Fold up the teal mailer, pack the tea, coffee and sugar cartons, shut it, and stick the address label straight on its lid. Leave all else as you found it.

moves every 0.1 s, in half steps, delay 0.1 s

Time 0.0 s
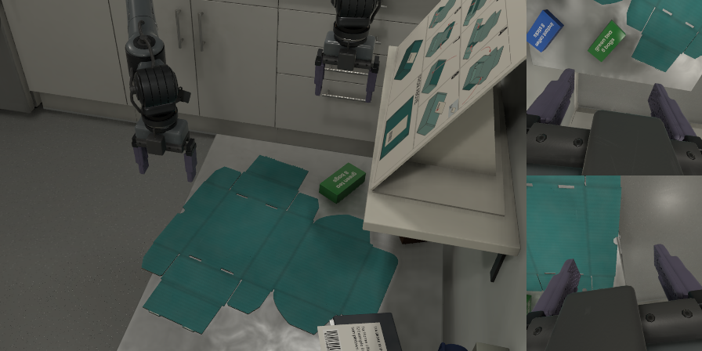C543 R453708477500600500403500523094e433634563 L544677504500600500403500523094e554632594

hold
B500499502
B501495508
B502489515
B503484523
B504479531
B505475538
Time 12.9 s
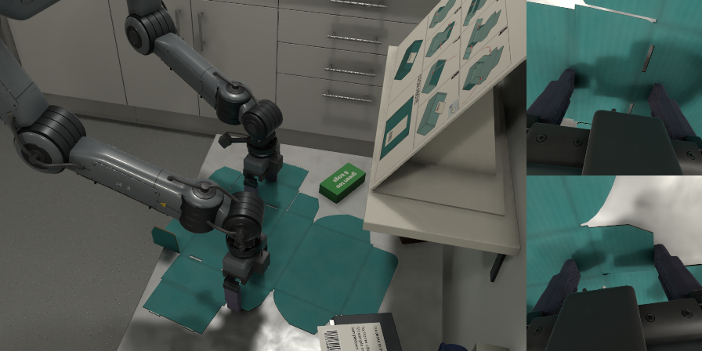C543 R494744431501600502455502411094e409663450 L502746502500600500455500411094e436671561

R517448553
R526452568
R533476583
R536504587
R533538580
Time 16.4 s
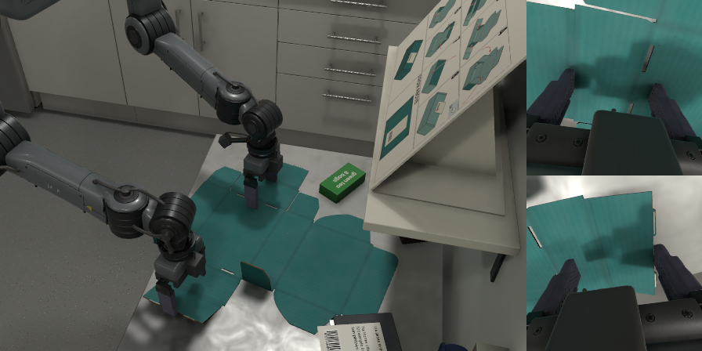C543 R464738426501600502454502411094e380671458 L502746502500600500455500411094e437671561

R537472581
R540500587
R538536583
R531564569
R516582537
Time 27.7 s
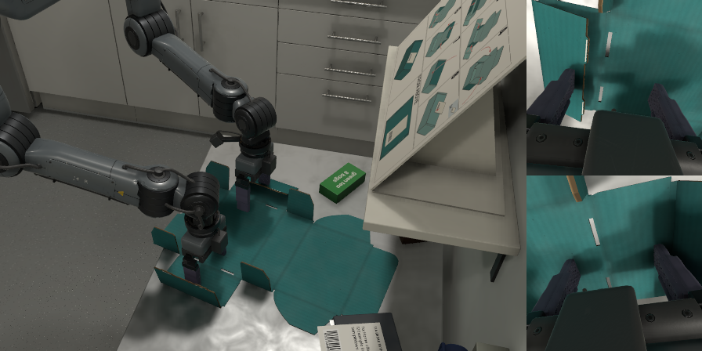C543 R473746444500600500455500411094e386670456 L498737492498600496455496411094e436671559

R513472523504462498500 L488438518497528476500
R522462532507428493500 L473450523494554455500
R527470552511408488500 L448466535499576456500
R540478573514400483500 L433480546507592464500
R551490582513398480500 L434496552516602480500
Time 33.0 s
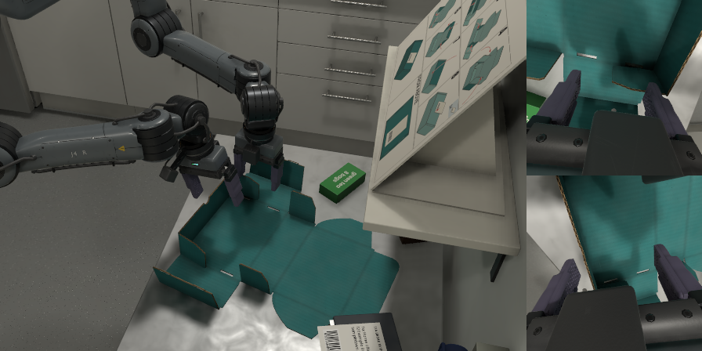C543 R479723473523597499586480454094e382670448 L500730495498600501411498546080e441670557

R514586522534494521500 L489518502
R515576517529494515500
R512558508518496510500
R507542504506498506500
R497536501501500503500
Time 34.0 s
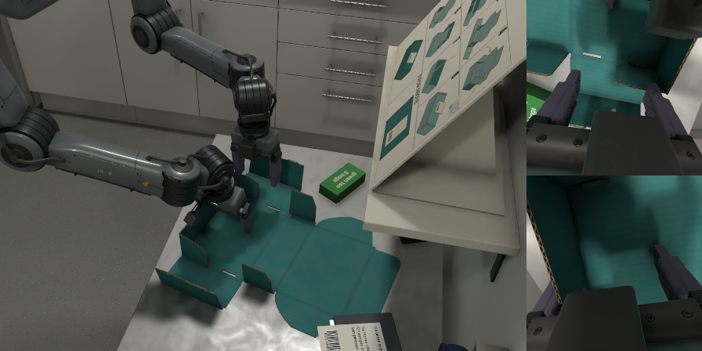C543 R483745478511596524590501456094e395668457 L501727495507600496411508546080e440671562

L601490457496500492500
L593512462503500507500
L563530470509500518500
L528538483512500522500
L507526493507500514500
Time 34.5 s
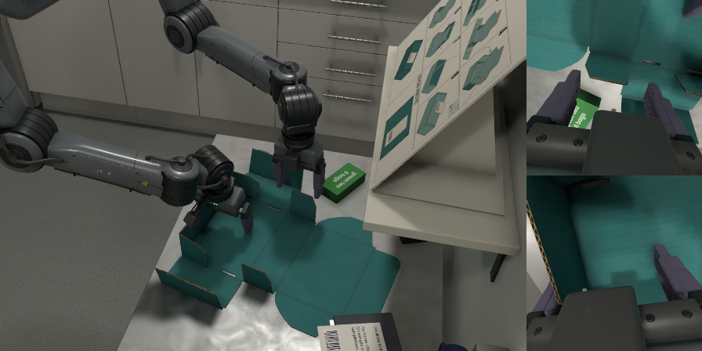C543 R483746478511596524590500456094e394669456 L524729485504600498411504545080e461664551

hold
hold
L497500501500500500500
L498506499
L505528496
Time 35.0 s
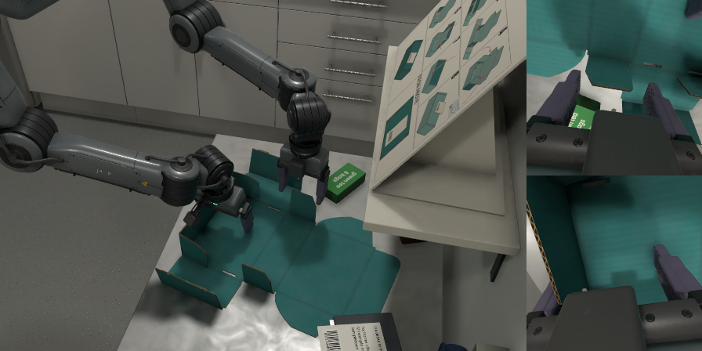C543 R483746478511596524590500456094e394669456 L524731485500600500411500545080e465661547

R486524495 L511552495500502500500
L506552499
L493542503
L484524506
L483504508
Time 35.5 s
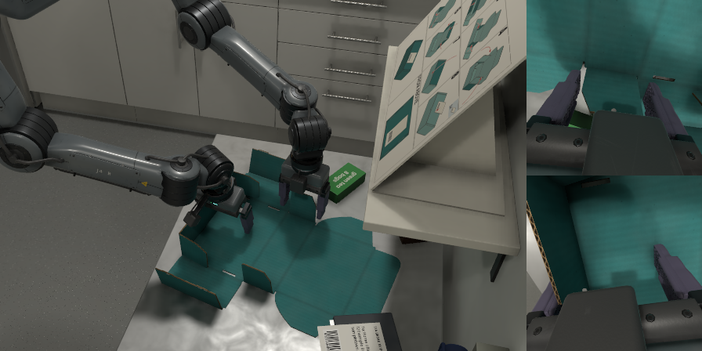C543 R483746478511596524590500456094e394669456 L525742484500600500411500546080e470658546

L483488508
L475480512
L468476515
L464476517
L457480521
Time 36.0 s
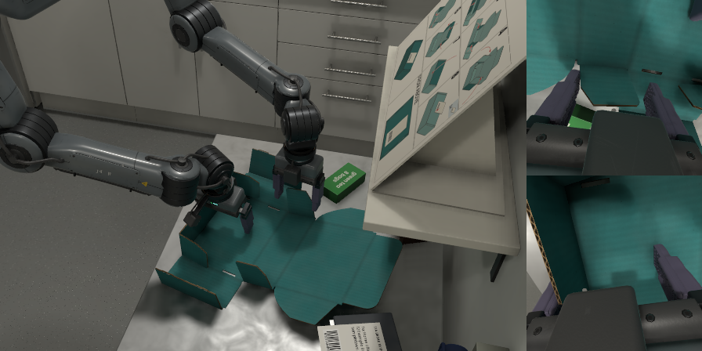C543 R483746478511596524590500456093e394669457 L522736486502600499411502546082e464662550

L450484524
L444488525
L440494527
L439502529
L443508527503500507485
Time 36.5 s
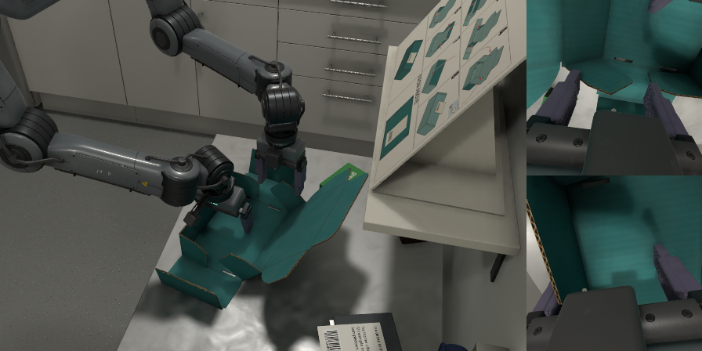C543 R483746478511596524590500456094e394669457 L511729490503600498411503546081e452667554

L447512525
L452512521
L468510512
R488522497 L483508503
R496506495 L486520503
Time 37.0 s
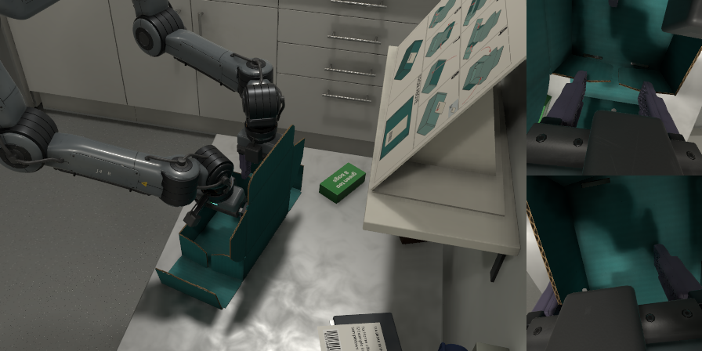C543 R483746478511596524590500456094e394669456 L502730495501600499411501546066e442670558

R502486494502504508500 L482530502
R499456487492508502500 L481530504
R492428483481508492500
R485412476467508480500
R479406471460510473500
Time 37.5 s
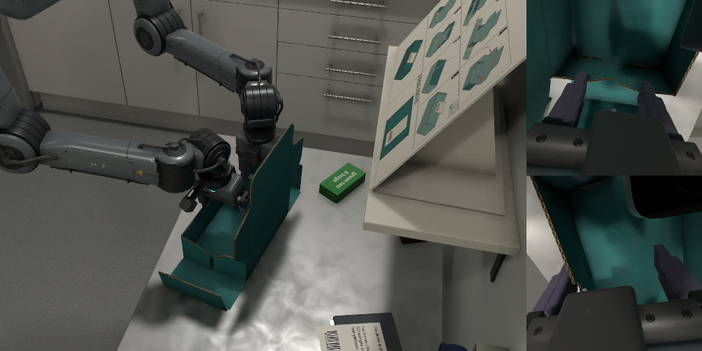C543 R483734475517598513588492452094e391670457 L501730494501600498411502545065e442670558

R471416461472524474500 L484530509
R466438446490540476500
R469466443514554483500 L486530510503502502500
R473486440535564487500
R475498440541566489500
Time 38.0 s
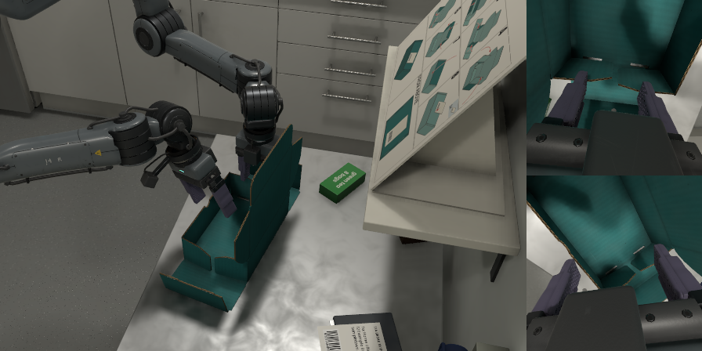C543 R477717461536593494561471426094e374668437 L501730494501600499411501546065e442670558

R478500437541566489500
R482502434544566489500
R484506434544566489500e504500619
R485510432541568489500e530494602
R488512432540566491500e545492576
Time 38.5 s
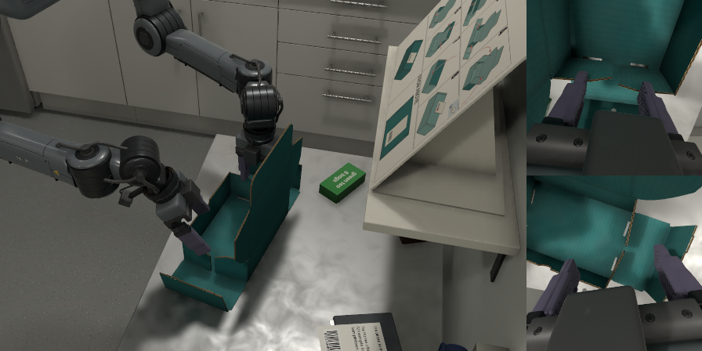C543 R473717443547588506501506400094e364671468 L501730494501600499411501546065e442670558

R489514437543566490500e539496529
R491512438538562490500e518502488
R492508461523538494500e504504483
Re501502491
hold
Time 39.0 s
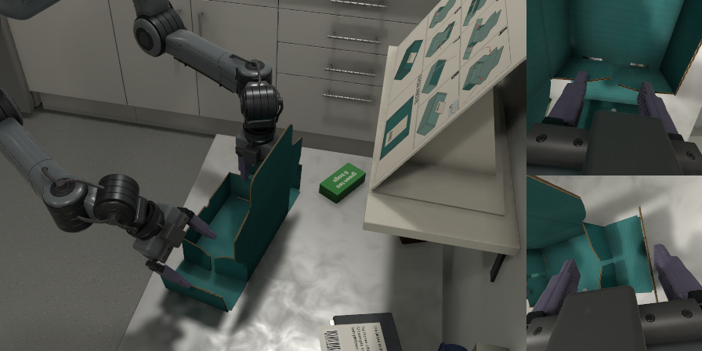C543 R472720429557582507457538418094e372670476 L501730494501600499411501546065e442670558

hold
R493502500
hold
R499502497500498500500
R509502490502492501500
R512516489503488507500
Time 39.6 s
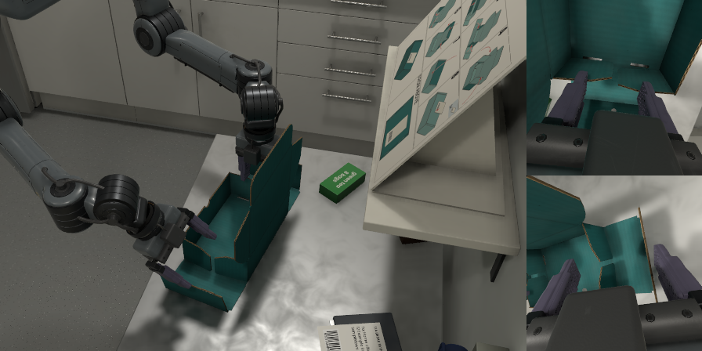C543 R472720428557582508458537417094e372670475 L501730494501600499411501546065e442670558

R508542498506488516500
R504556515507490522500
R510552528503490524500
R511554529491492530500
R509562518478494536500
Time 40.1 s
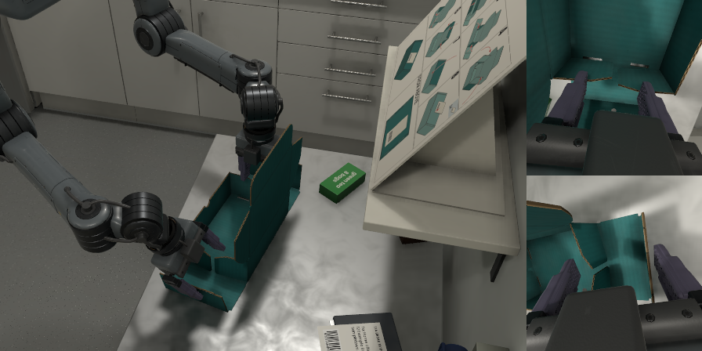C543 R476730430543589517461535415094e381671466 L501730494501600499411501546065e442670558

R500566510474494538500
R495562504478496533500
R496544502487498523500
R495522504494500513500
R499508509
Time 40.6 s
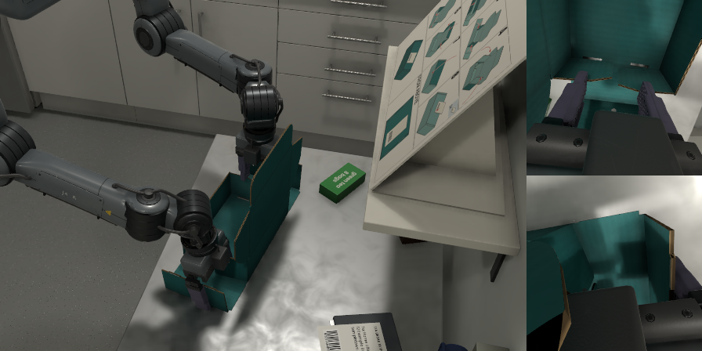C543 R478746432513599500459506409094e386670449 L501730494501600499411501546065e442670558

R499506516
R503504521
R501502520506498499500
R502492518510500492500
R502474518516500480500
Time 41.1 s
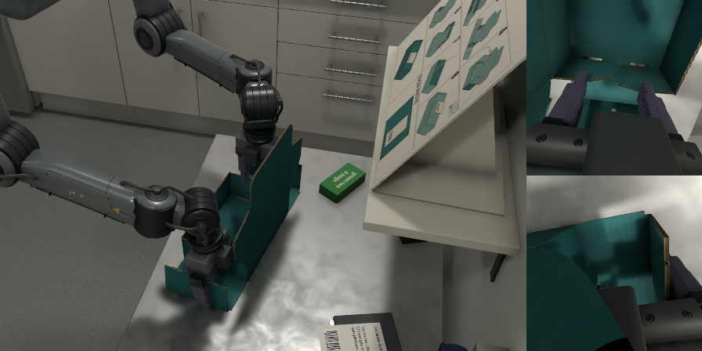C543 R479746433511599499458504409094e387669448 L501730494501600499411501546065e442670558

R507454519529502464500e475508558
R510440521544506453500e490504561
R512434525553510447500e514500555
R511436529557512447500e530496537
R514448536560510451500e518498498
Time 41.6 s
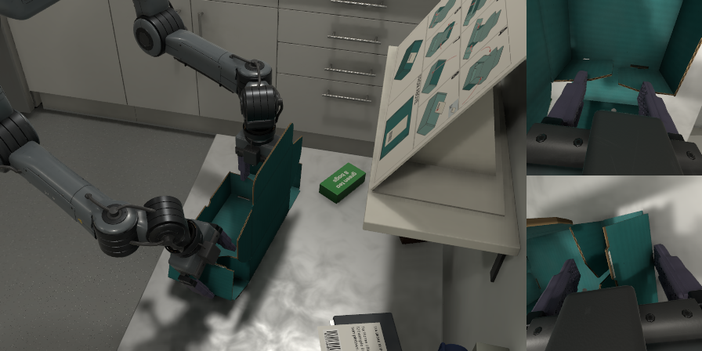C543 R481733434543587525461543418094e385671461 L501730494501600499411501546066e442670558

R516466537557510459500e497500464
R509478526546508471466e488500461
R502490516524504485500e493500478
hold
hold
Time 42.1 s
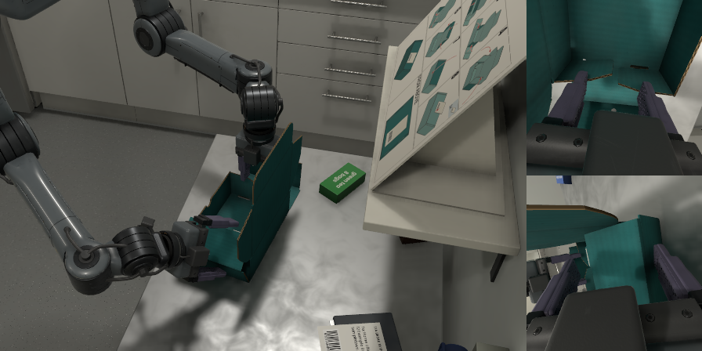C543 R485724441569553550476582447094e385670456 L501730494501600499411501546065e442670558

hold
hold
hold
L484530509
hold
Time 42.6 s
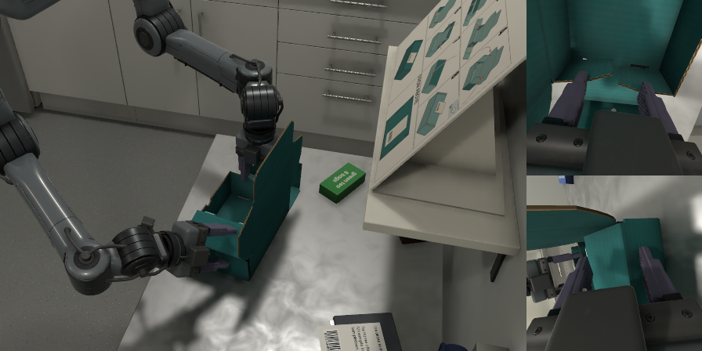C543 R485724441569552550476582448060e385670456 L501730494501600499411501546065e442670558

hold
R505512511468498515500
R514518519438498528500
R514516522435500528500
R509516516443500524500
R505518511447500522500
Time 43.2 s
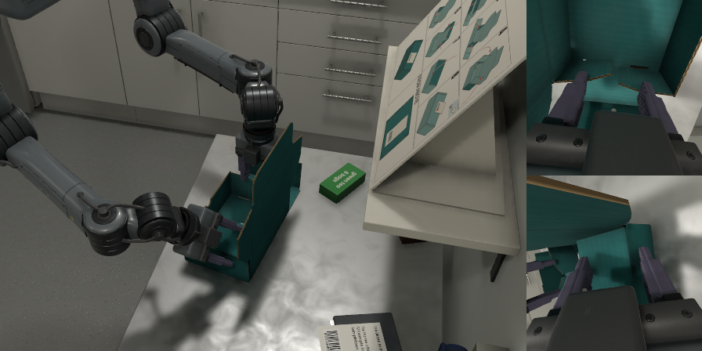C543 R488727444558576528466554423060e380671464 L501730494501600499411501546065e442670558

R502522511449500521500
R499524509451500520500
R496526507452502518500e523490409
R490532493467502506500e519492443
R487534484485500494500
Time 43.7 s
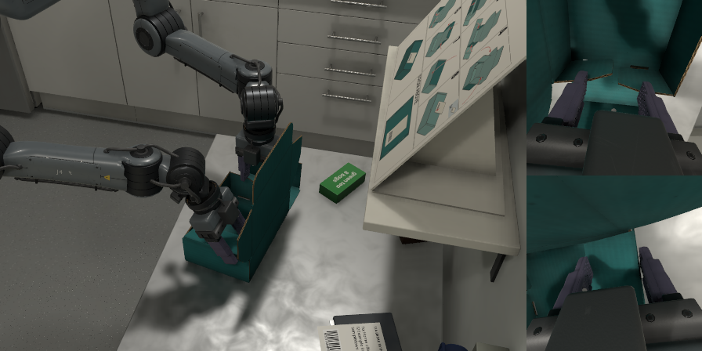C543 R490733446541590484459502409060e378670445 L501730494501600499411501546065e442670558

R485530480492500487500
R484524477493500486500
R481522470490500486500
R480518469487500487500
R480514472487500494500
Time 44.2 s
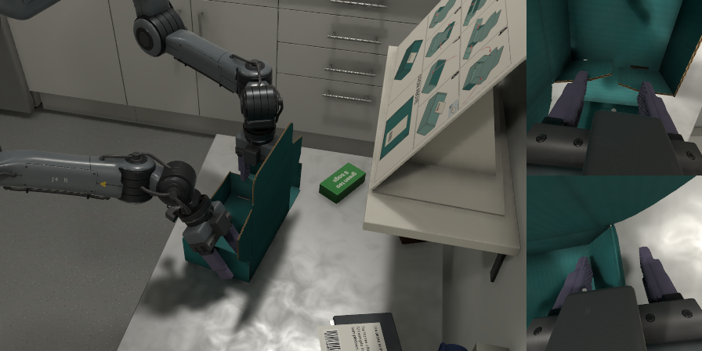C543 R488739440551583477460499408061e373669441 L501730494501600499411501546065e442670558

R480512469489502502500
R479518474489502505500
R481526478488500507500
R478532475483500510500
R476534472475500512500
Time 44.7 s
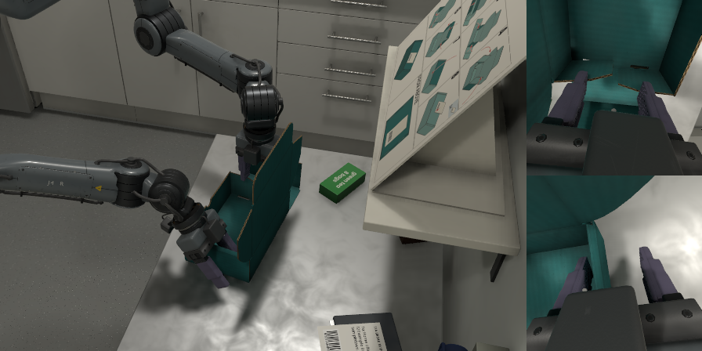C543 R486741436552579469460490409060e374669439 L501730494501600499411501546065e442670558

R475532469469500513500
R475528466468500512500
R477528470474498507500
R479528474486500503500
R482534483504502493500
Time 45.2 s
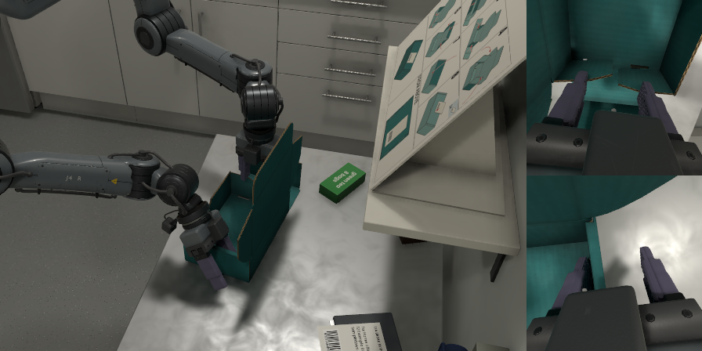C543 R485741435545578456462472412062e380668439 L501730494501600499412501547065e442670558

R489540495522504486532
R489536495518502488500
R487532491
hold
hold
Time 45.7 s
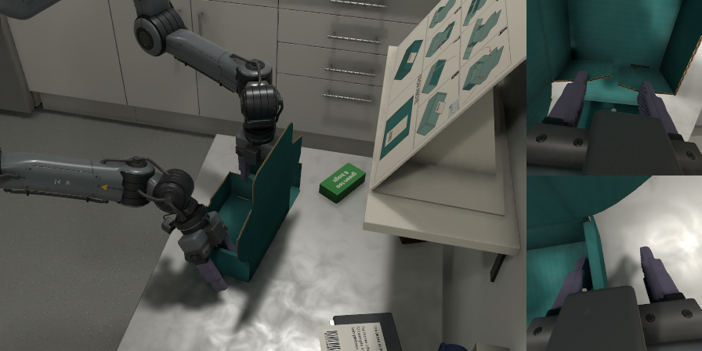C543 R486743436548581468459488409070e375669440 L501730494501600499412501547065e442670558

hold
R486528488
R489512498498498499500
R493496514505500503500
R488492540512500511500
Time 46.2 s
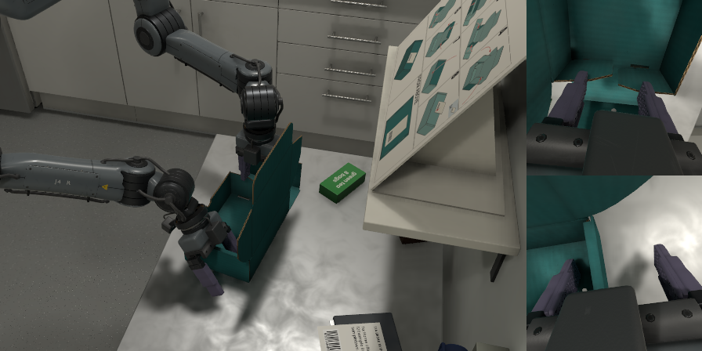C543 R485743436547582468459488409094e375669440 L501730494501600499412501547065e442670558

R482498563519502522500
R476510568520502528500
R474518564516502526500
R473528544510500517500
R477532523
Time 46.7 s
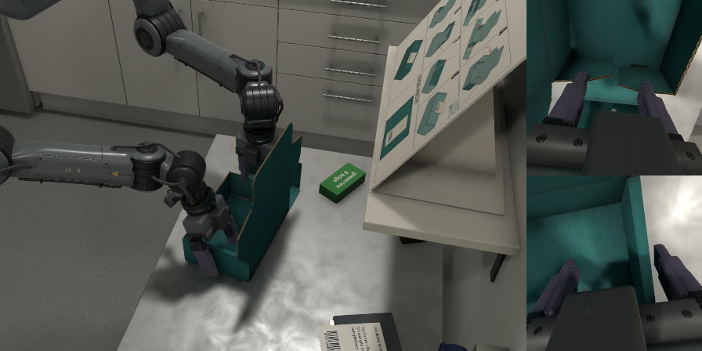C543 R481744451529594481459494409094e378671450 L501730494501600499412501547064e442670558

R482528509501500503500
R482528509
hold
R482526509
L484528509501498503500
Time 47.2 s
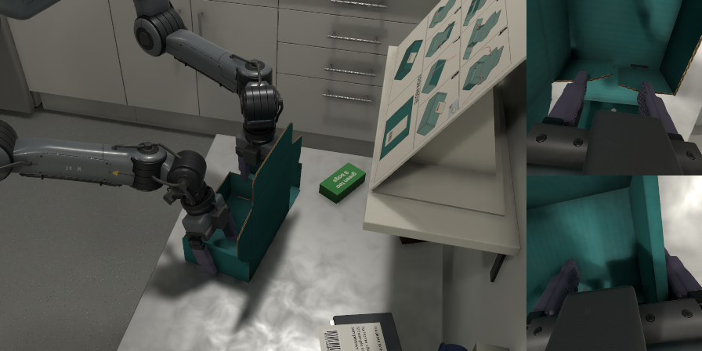C543 R481745453528595485459498409093e377671452 L501730494501600499412501547064e442670558

L488510507498492499500
L491492506497486493500
L494488506497488493500
Le507498500
L499498504500498500528
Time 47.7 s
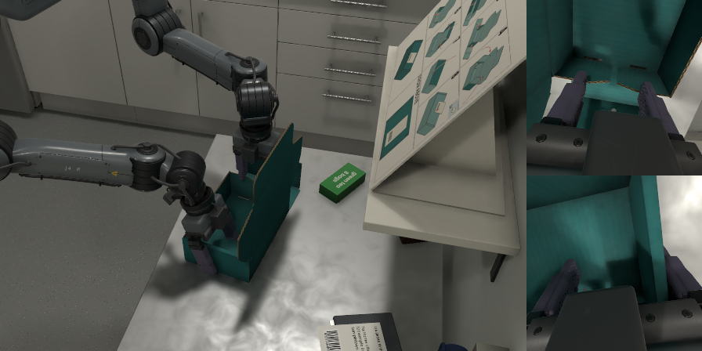C543 R481745453529595485458498409093e377671452 L500728494504600498409505540066e441671560

L500488507495494487500
L499468509485486468500
L497460512480480462500
L497470515472460484500
L502482523463440511500e441506523
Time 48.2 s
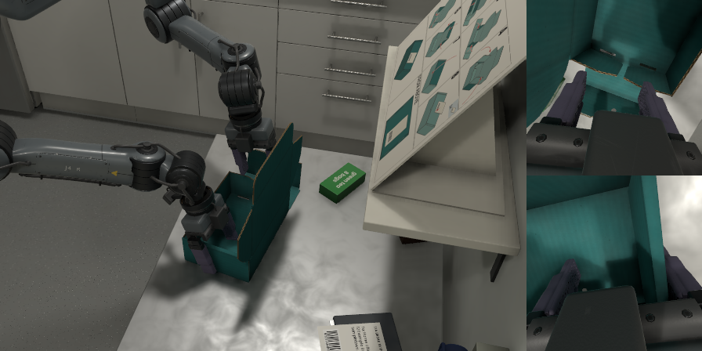C543 R480745453529595485458498409093e377671452 L501722495525596490408526529073e447669578

L505490525458432522500
L511494529460428524500
L516498530462428525500
L517500528462430525500
L517506528462430525500
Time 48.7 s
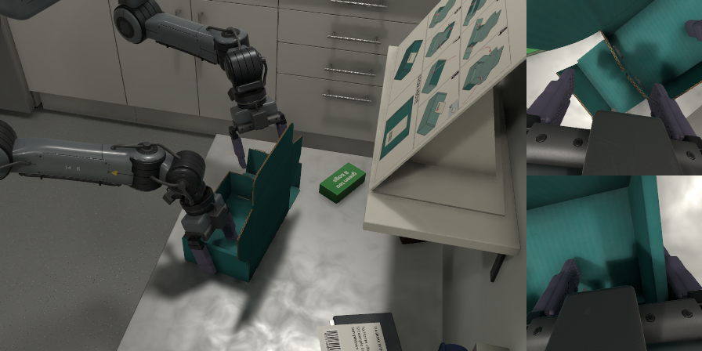C543 R480745453529595485458498409093e377671452 L505718501521593469409507460094e425671573

L517510528463428523500e452490446
L518510527463428523500e478496485
L518510527464432521500e491500510
L511506519477456513500e495500514
L500506510493486507500e502500508
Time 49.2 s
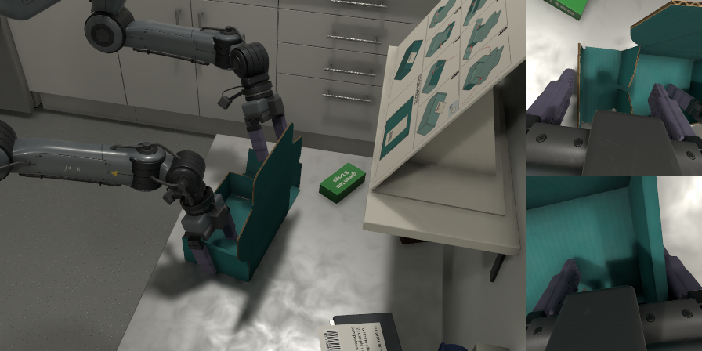C543 R480745453529595485458498409093e377671452 L510720507528583452457466416094e413670562

L496526499503502509500e527504506
L494550494509508518500e547508498
L490556483514510519500
L486550471520510516500
L490556476533508512500
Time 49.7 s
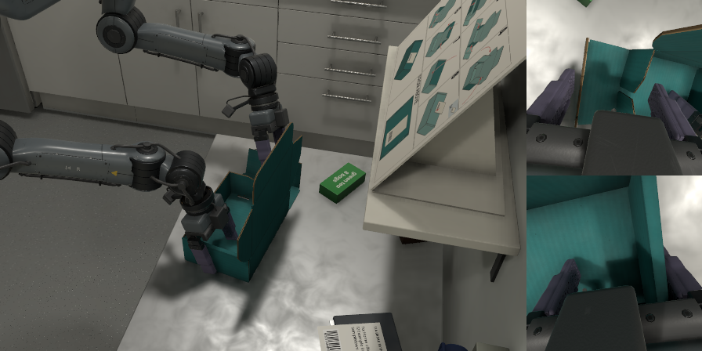C543 R480745453529595485458498409093e377671453 L510729505519587455463463415094e420671562

L496566488545506509500
L496566499544506506500
L495556504534504506500
L495536504521502505500
L494516501509500504500
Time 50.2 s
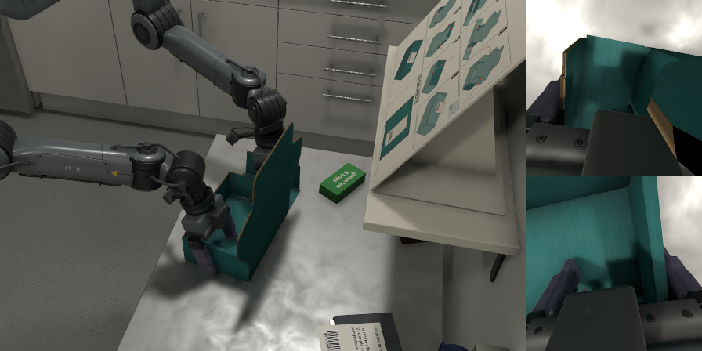C543 R480745453529595485458498409093e377671453 L510745501509599488460492409094e440671568

L489506495
L486504488
L486502485
L484500484494500501500
L485484483480500501500
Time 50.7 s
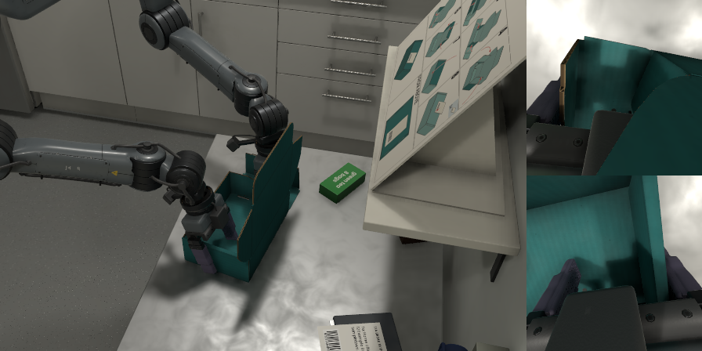C543 R480745453529595485458498409093e377671452 L510746500508599494460497408094e444670566

L486464481464500500500
L488446475443496498500e424504480
L489434471428492500500e430500467
L485434468422490505500e452496446
L484440463420488508500e481496456
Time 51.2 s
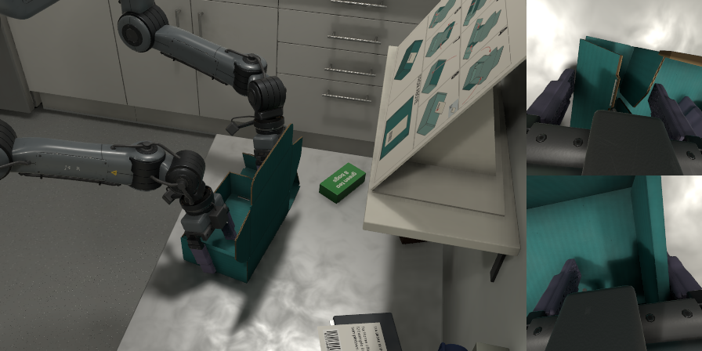C543 R480745453528595485458498409092e377671452 L510735499510591459464465414094e430671564

L484456463425488515500e508500491
L487470472434490516466e520504521
L490482483457494510500e514502522
Le505500511
hold
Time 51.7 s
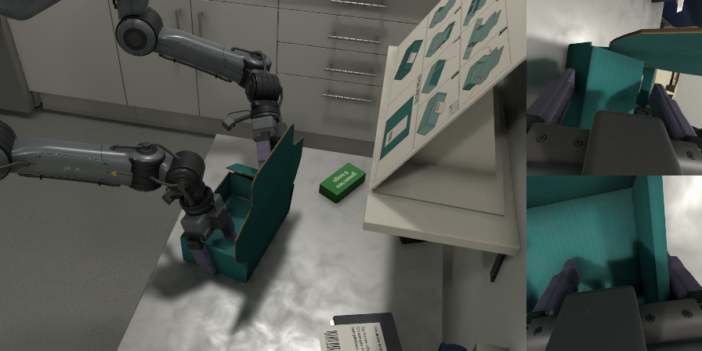C543 R480745453528595485458498409093e377671452 L507724490509553416477419446094e430671562

hold
L498500503
hold
hold
hold
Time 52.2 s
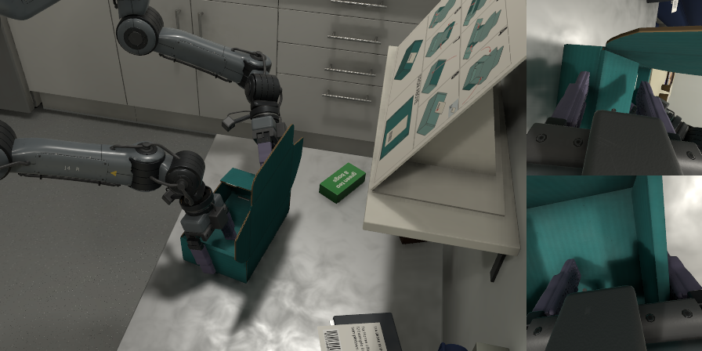C543 R480745453528595485458498409093e377671453 L507724489509552415477418447060e430671562

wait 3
L496504507
L494506508
hold
hold
L497510493532502488500
L498518482562506472500
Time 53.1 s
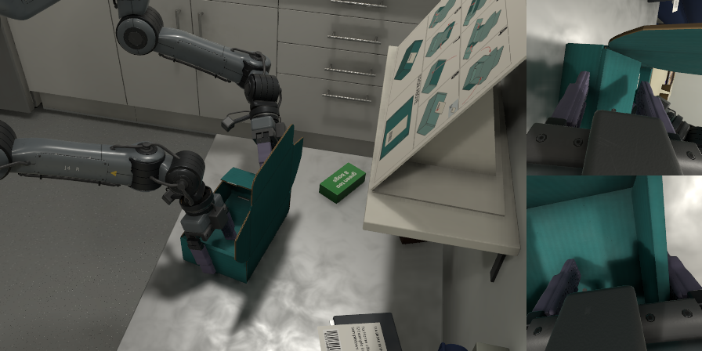C543 R480745453528595485458498409093e377671453 L507725490510555417475421444060e430671562

L496516481562504472500
L498516489555500476500
L497516493549500478500
L496518492547500476500
L493522496546500475500
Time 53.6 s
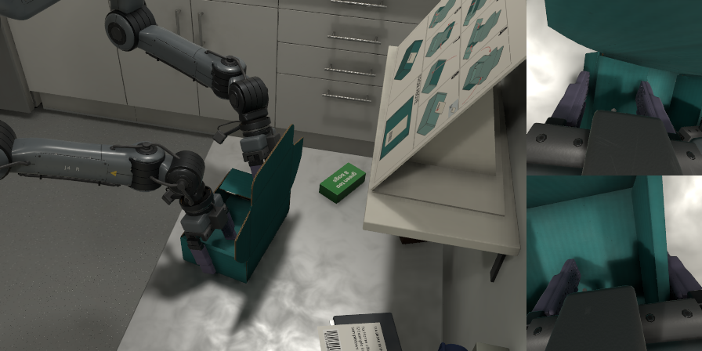C543 R480745453528595485458498409093e377671453 L507729485525586456459468414060e424671566

L493526500546500475500e602494531
L499530509531498480500e577492508
L505530518510498485500e529496510
L507530526497500486500e501500520
L507526529494500484500
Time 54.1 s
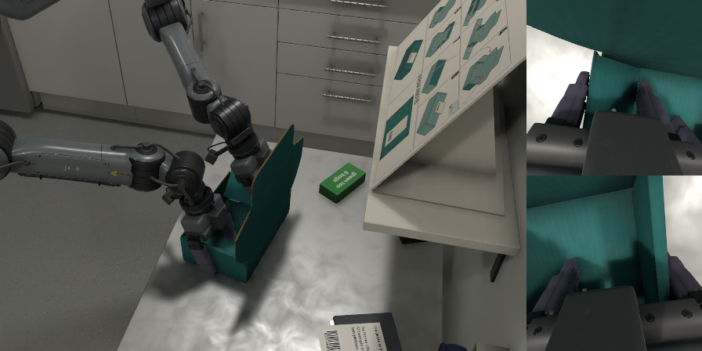C543 R480745453528595485459498409093e377671453 L508737486544587478457499410061e443670576

L511522534497500483500
L511518534498500482500
L511514534503500485500
L511512537508500491500
L511516534511500495500
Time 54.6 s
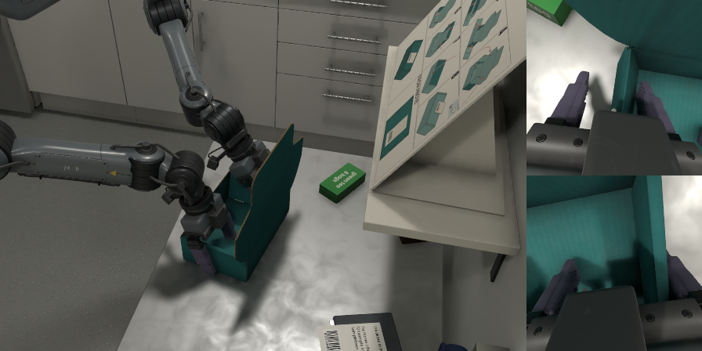C543 R480745453529595485459498409094e377671453 L511740492555580477457504410061e443670581

L508524527511498495500
L507532529516498494500
L506536533524500490500
L509534537529500486500
L512530539531500482500
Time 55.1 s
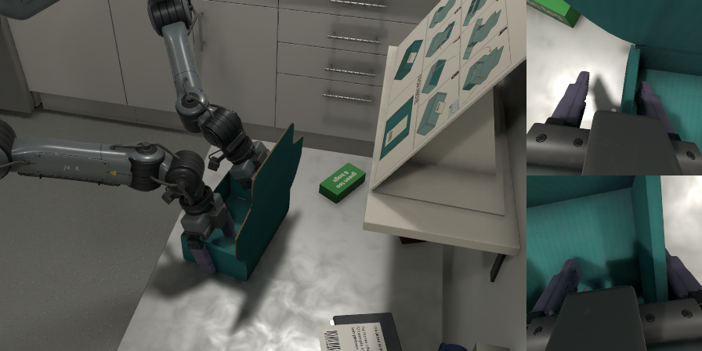C543 R480745454528595486459499409094e377671453 L512742495559580487458517411060e446669579

L511528537526502484500
L510530536
L505536525498498496500
L498542513479496505533
L499542509478498504500
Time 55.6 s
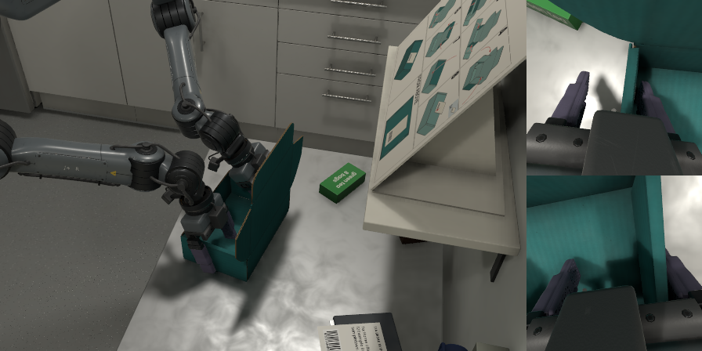C543 R480745454528595486459499409094e377671453 L512742495559580490457521412060e449669576

L501536513488500497500
hold
hold
hold
hold
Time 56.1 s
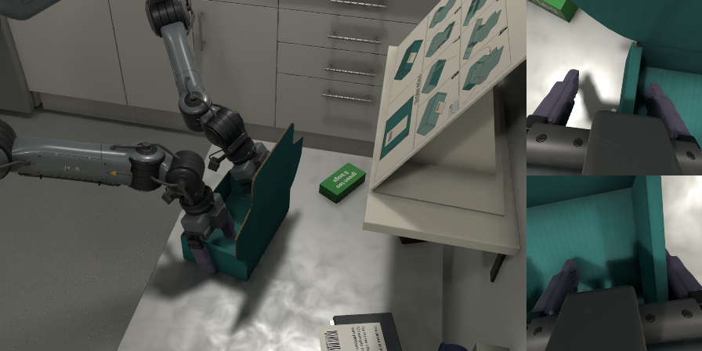C543 R480745454528595486459499409094e377671453 L511743494555582484458511410092e445670579

hold
hold
L499520509502500494500
L491502499500500500500
L472496484499500512500
L449500473504498527500
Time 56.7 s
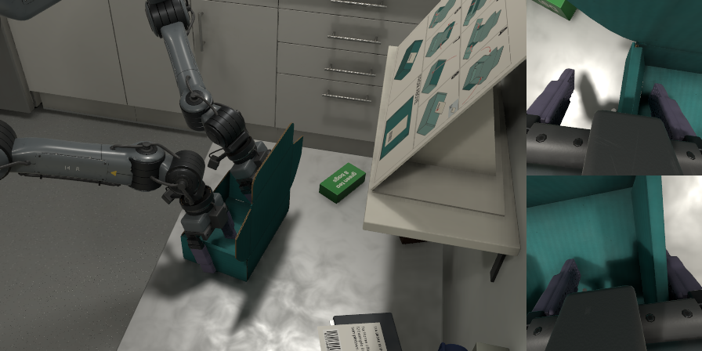C543 R480745454528595486459499409093e377671453 L510742494552584485458510410094e445670579

L435506471508498532500
L435514475509498530500
L444526486507498522500
L463532497
L479530505
